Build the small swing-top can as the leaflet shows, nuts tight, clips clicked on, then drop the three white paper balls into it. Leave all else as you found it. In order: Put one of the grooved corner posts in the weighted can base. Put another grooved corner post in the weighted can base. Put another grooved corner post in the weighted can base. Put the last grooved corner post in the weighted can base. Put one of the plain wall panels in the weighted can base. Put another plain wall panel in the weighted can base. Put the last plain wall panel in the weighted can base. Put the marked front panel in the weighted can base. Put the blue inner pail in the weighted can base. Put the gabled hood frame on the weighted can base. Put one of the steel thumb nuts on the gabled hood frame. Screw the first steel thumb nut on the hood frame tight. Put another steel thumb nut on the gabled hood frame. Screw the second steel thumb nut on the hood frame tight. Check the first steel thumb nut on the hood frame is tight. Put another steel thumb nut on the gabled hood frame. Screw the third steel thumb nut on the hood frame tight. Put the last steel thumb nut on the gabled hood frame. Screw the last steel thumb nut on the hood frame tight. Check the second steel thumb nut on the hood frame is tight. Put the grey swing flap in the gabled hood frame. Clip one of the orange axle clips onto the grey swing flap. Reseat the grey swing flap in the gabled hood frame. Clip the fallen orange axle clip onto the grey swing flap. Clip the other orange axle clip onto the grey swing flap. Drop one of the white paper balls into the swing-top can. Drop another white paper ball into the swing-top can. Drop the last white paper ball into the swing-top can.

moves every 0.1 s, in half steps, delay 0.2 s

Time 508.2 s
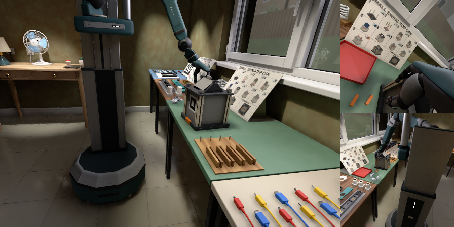C521 R549549509499600499598501482028t515517624i515576625m506544574e477423520

R498594499
R498572499498498499500
R498542499
R500518500
hold
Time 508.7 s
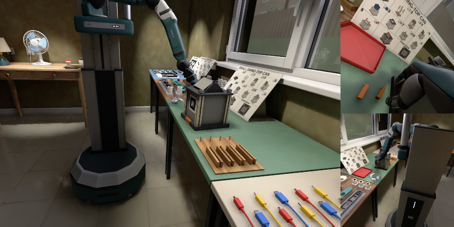C521 R549575508498600496599501485028t515517624i515576625m506544574e479447520

hold
hold
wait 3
R501528505
R503554511501500498500
R501556510
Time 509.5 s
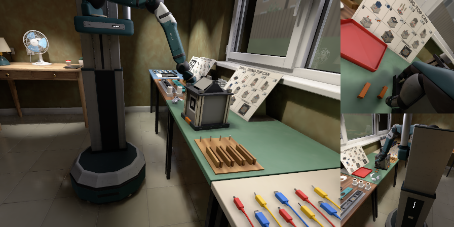C521 R549579508499600496599500485028t515517624i515576625m506544574e479449520

R500540504
R499520502
R500506500
hold
Rt500506500i500495500
